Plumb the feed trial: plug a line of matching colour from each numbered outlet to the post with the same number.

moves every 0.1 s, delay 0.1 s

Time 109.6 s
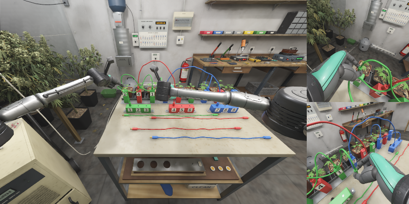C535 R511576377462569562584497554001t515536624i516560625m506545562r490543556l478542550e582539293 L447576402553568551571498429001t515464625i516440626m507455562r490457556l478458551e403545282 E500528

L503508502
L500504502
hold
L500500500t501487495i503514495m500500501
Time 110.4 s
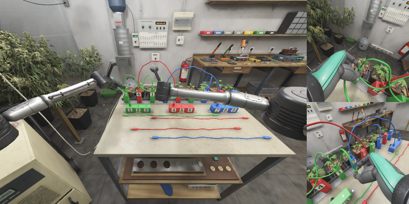C535 R511576377462569562584497554001t515536624i516560625m506545562r490543556l478542550e582539293 L449579403554567551570497429001t514464624i517441626m507455563r490457556l478458551e404546283 E500528

L499504501
L500503501
L500504500
L500506499
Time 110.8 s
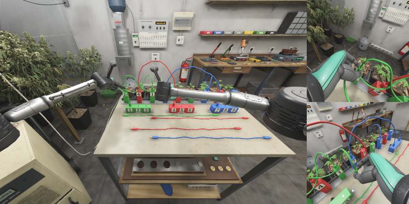C535 R511576377462569562584497554001t515536624i516560625m506545562r490543556l478542550e582539293 L449580403554567551570497429001t514464624i517441626m507455563r490457556l478458551e405547283 E500528

Lt502486495i501515494
Lt503483494i502518493
L501502501t503480493i503520492
R500500500 Lt503477491i504523490
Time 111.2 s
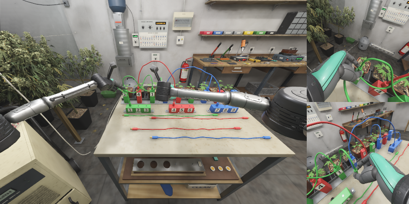C535 R511576377462569562584497554001t515536624i516560625m506545562r490543556l478542550e582539293 L449581403554567551570497429001t514464624i516441625m507455563r490457556l478458551e405548283 E500528

Lt503475489i503525488
Lt503472488i503528487
Li505527487
hold
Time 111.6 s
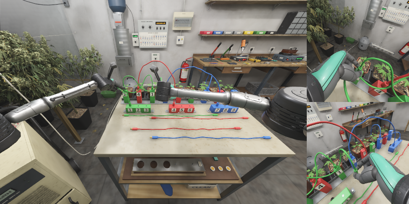C535 R511576377462569562584497554001t515536624i516560625m506545562r490543556l478542550e582539293 L449582403554567551570497429000t514464624i516441625m507455563r490457556l478458551e405548283 E500528

hold
hold
L501503501t505468485i505532484
L502504502t505464481i506535480
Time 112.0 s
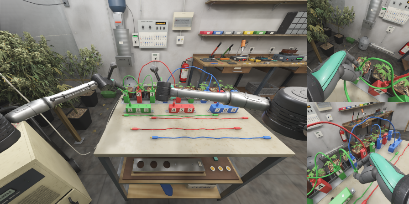C535 R511576377462569562584497554001t515536624i516560625m506545562r490543556l478542550e582539293 L449582403554567551570497429000t514463624i517441625m507455563r490457556l478458551e405548283 E500528

L503507502t506463480i507536479
L502509502
L502511501
L501511501
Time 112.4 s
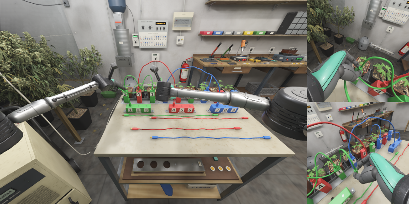C535 R511576377462569562584497554001t515536624i516560625m506545562r490543556l478542550e582539294 L450582404554567551570498429000t514463624i516441625m507455563r490457556l478458551e405548284 E500528

L501511501
L502508501
hold
hold
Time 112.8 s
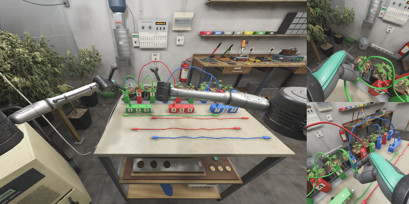C535 R511576377462569562584497554001t515536624i516560625m506545562r490543556l478542550e582539294 L450584404554566551570498429000t515463624i516441625m507455563r490457556l478458551e406549284 E500528

L501503500
L500500500
L500499500
L500498500
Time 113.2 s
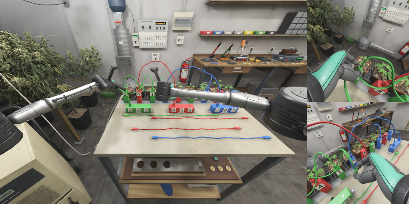C535 R511576377462569562584497554001t515536624i516560625m506545562r490543556l478542550e582539293 L449583404554567551570497429000t514463624i516441625m507455563r490457556l478458551e405549283 E500528

hold
Lt505466483i507535481
Lt504473488i505528487m500500499r500499499
Lt503481493i503520492l500499499
Lt503482494i503519493
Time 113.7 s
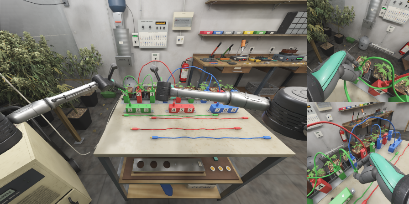C535 R511576377462569562584497554001t515536624i516560625m506545562r490543556l478542550e582539293 L449583403554567551570497429000t514463624i516441626m507455563r490457556l478458551e405548283 E500528

Lt503488496i502513495m499500502r500501502l500501501
L500500500t502500499i500502498m499501504r500504505l502503504
Lt502508500i500495499m500501508r500503510l501503509
Lt502509500i500493500
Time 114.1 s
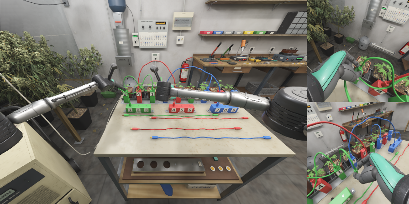C535 R511576377462569562584497554001t515536624i516560625m506545562r490543556l478542550e582539293 L449583404554567551570497429002t514465624i516440625m506456565r490459559l479460553e405548283 E500528

Lt501508500i499493500m500500504r500500505
L499499499t500503500i499497500m500500502r500500502l500500502
L495495495m500500502
R498500499t500511496i502487495 L490488490i500501500m500500502
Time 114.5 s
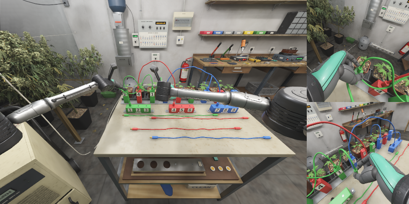C535 R511576377462569562584497554001t515536624i516560625m506545562r490543556l478542550e582539293 L449583403554567551570497429013t515473624i515433625m507456571r490460566l479461559e405549283 E500528

R488500495 L486483484m499500502e481490487
R476501491 L484480479m499500502
R469501488 L485481470500500501500m500500502
R468502488 L488485461499501503500
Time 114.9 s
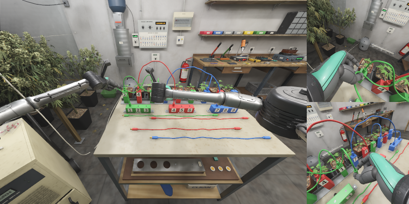C535 R505577375462569562584498554002t514535624i516559625m506545562r490543556l478542550e579539294 L444576397554567551570498429013t515473624i515434625m506456573r490460566l479461560e398546278 E500528

R470502489 L491487454498502504500m500500501
R472502490 L492488450498502504500
R474503493 L492490449498502503500
R476506496 L490493450497502504500e476491463
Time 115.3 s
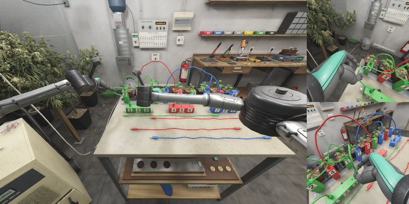C535 R493578370462569562584497554002t514535624i516559625m506545562r490543556l478542550e570540297 L440571378551571549569500428013t515473624i515434625m506457574r490460566l479461560e387543266 E500528

R480510502 L488500455496503507500e481491467
R485512507 L487506461495505511500
R490513510 L485513468493506515500
R494512511 L483516473493507517500
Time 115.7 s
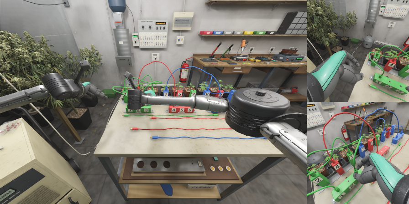C535 R485582371462569562584497554002t514535624i516559625m506545562r490543556l478542550e561542298 L435571360545578543565505424013t515473624i515434625m506457574r490460566l479461560e379540253 E500528

R497511511t502513496i502489496 L484518477493507516500
R498510510 L485517480494506515500
R498509508 L487515484495505512500
R498507507 L490512487496504510500
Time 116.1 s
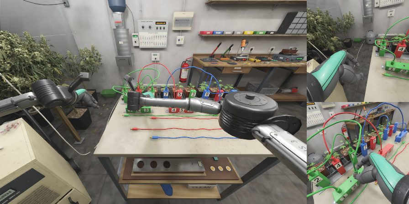C535 R484587376462569562584498554002t515535624i516559625m506545562r490543556l478542550e557544298 L427578351529590532557511418013t515473624i515434625m506457574r490460566l479461560e376540246 E500528

L494507492
L498503497499501502500
R500499500
hold
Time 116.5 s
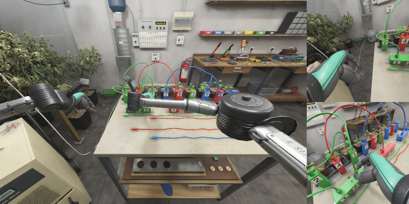C535 R483588377462569562584497554002t515535624i516559625m506545562r490543556l478542550e556545297 L425581348524593529554512417013t515473624i515434625m506457574r490460566l479461560e376540243 E500528

R500500500
hold
hold
hold
R491501500498500500500
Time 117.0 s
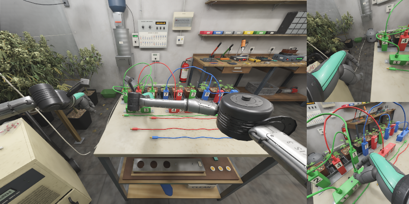C535 R483588377462569562584497554002t515535624i516559625m506545562r490543556l478542550e556545297 L425581348524593529554512416013t515473624i515434625m506457574r490460566l479461560e376540243 E500528

R483503500496500500500
R480504500496500500500
R484505500497500500500
R491506502498500500500
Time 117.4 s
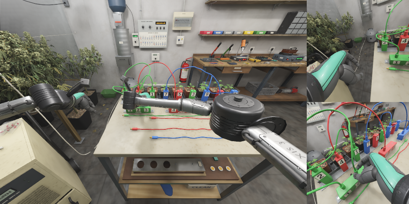C535 R479589377462571560584499554002t515535624i516559625m506545562r490543556l478542550e550546297 L425581348524593529554512416013t515473624i515434625m506457574r490460566l479461560e376540243 E500528

R497507503
R501505502
hold
hold
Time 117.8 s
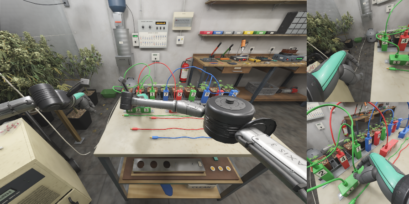C535 R476592378462572558584501554002t515535624i516559625m506545562r490543556l478542550e546547297 L425581348524593529554512416013t515473624i515434625m506457574r490460566l479461560e376540243 E500528

hold
hold
hold
R501499500
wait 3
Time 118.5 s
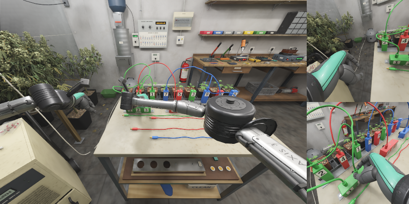C535 R476592378462572558584501554002t515535624i516559625m506545562r490543556l478542550e547547297 L425581348524593529554512416013t515473624i515434625m506457574r490460566l479461560e376540243 E500528

R500501501
R500503502
R500504502
R500504502
R500504501
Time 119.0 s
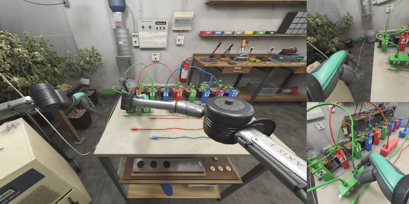C535 R476593379462572558584501554002t515535624i516559625m506545562r490543556l478542550e546547296 L425581348524593529554512416013t515473624i515434625m506457574r490460566l479461560e376540243 E500528

R500505500
R500504499
hold
Rt502515495i502486495
